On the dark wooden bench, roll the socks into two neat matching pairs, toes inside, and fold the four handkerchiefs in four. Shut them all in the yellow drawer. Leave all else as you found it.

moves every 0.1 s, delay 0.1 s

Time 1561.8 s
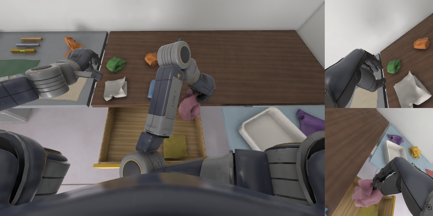C563 R532613323500600500600500502000t514540624i522549625m505550625r488547622l472549610e486591251 L432602350500592539500539408024t515473624i521434625m504433625r488433621l473432609e374541259 E500563

R476507485500501500500e500500480
R477507486
R478508488e500498484
R480509489e496491485
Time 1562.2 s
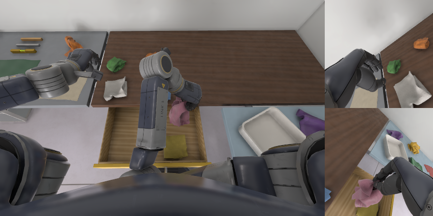C563 R521617317501600500600499501000t514540624i522549625m505550625r488547622l472549610e486591242 L432602350500592539500539408024t515473624i521434625m504433625r488433621l473432609e374541259 E500563

R482508492e495489487
R483508494500501501500e498494492
R485509495e500498495
R488509497
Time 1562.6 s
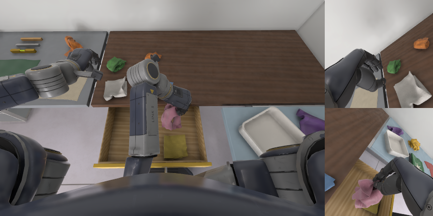C563 R514621315500600500600500500000t514540624i522549625m505550625r488547622l472549610e486588238 L432602350500592539500539408024t515473624i521434625m504433625r488433621l473432609e374541259 E500563

R489509498
R490510499
R491511499
R492511499
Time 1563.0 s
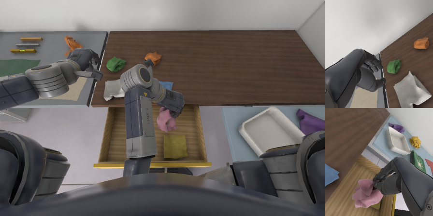C563 R509625314500600500600500500000t514540624i522549625m505550625r488547622l472549610e486589237 L432602350500592539500539408024t515473624i521434625m504433625r488433621l473432609e374541259 E500563

R493512499
R493513499
R494513499
R494512499
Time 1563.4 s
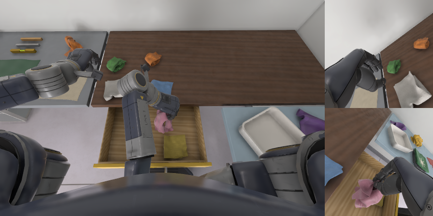C563 R505631314500600500600500500000t514540624i522549625m505550625r488547622l472549610e487591236 L432602350500592539500539408024t515473624i521434625m504433625r488433621l473432609e374541259 E500563

R495512499
R496512499
R496512499
R496511499e500500501
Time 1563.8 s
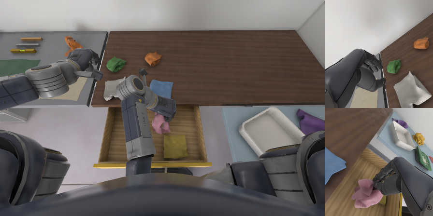C563 R503637314500600500600500500000t514540624i522549625m505550625r488547622l472549610e488593236 L432602350500592539500539408024t515473624i521434625m504433625r488433621l473432609e374541259 E500563

R497511499e500499501
R497511499
R498509499
hold
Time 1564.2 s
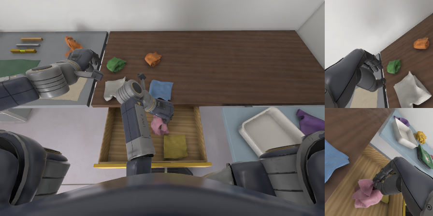C563 R501642314500600500600500500000t514540624i522549625m505550625r488547622l472549610e489594236 L432602350500592539500539408024t515473624i521434625m504433625r488433621l473432609e374542259 E500563

hold
hold
hold
hold
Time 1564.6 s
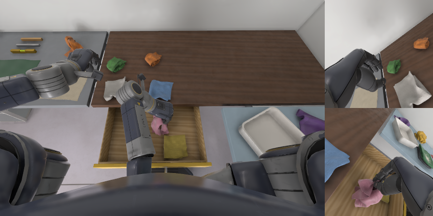C563 R501642314500600500600500500000t514540624i522549625m505550625r488547622l472549610e489594237 L432602350500592539500539408024t515473624i521434625m504433625r488433621l473432609e374541259 E500563

hold
hold
hold
hold
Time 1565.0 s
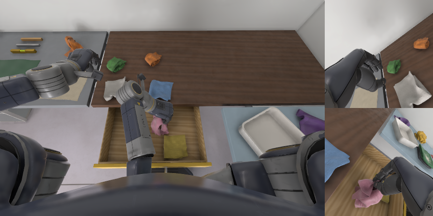C563 R501642314500600500600500500000t514540624i522549625m505550625r488547622l472549610e489594237 L432602350500592539500539408024t515473624i521434625m504433625r488433621l473432609e374541259 E500563

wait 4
L500500496500502500500
L500502493500505500500
L499502492500506500500
L499502492500507500500
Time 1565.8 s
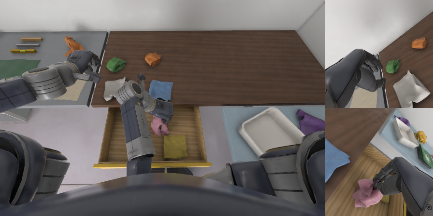C563 R501642314500600500600500500000t514540624i522549625m505550625r488547622l472549610e489594236 L432603348502592539495539408024t515473624i521434625m504433625r488433621l473432609e373541255 E500563

L499503491500507500500
L499504490500508500500
L499504489500509500500
L498505488500510500500
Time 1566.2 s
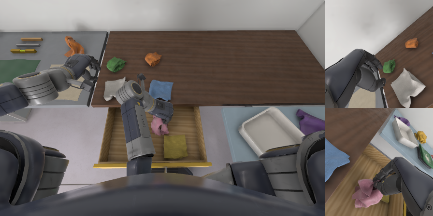C563 R501642314500600500600500500000t514540624i522549625m505550625r488547622l472549610e489594237 L431605344507592538484539409024t515473624i521434625m504433625r488433621l473432609e373540247 E500563

L498506488500511500500
L498506487500511500500
L499507487500512500500
L499508486500514500500
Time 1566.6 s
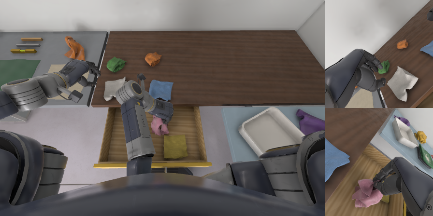C563 R501642314500600500600500500000t514540624i522549625m505550625r488547622l472549610e489594237 L430608339513592537468539414024t515473624i521434625m504433625r488433621l473432609e374537241 E500563

L499508486500515500500
L499509485500515500500
L500510485500516500500
L500510486500517500500
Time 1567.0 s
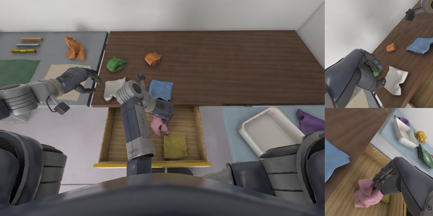C563 R501642314500600500600500500000t514540624i522549625m505550625r488547622l472549610e489594237 L430612333521592533449539424024t515473624i521434625m504433625r488433621l473432609e375535239 E500563

L500510486500516500500
L500511487500516500500
L501511487499516500500
L502511488499516500500
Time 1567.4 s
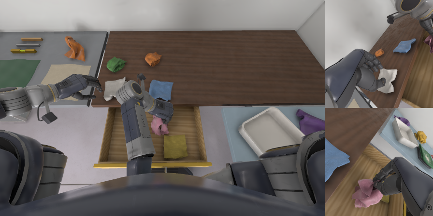C563 R501642314500600500600500500000t514540624i522549625m505550625r488547622l472549610e489594237 L430618327529592526432539438024t515473624i521434625m504433625r488433621l473432609e375535242 E500563

L502510489500515500500
L502510490500514500500
L503510491500513500500
L503510492500512500500
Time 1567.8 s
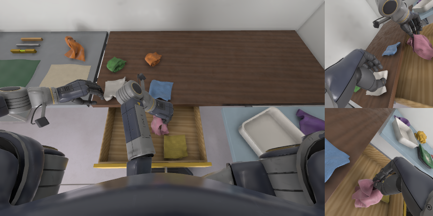C563 R501642314500600500600500500000t514540624i522549625m505550625r488547622l472549610e489594237 L430622322534592519420539455024t515473624i521434625m504433625r488433621l473432609e374537247 E500563

L503508493500511500500
L502507493500510501500
L502507494500509501500
R501500499 L503506495500508500500
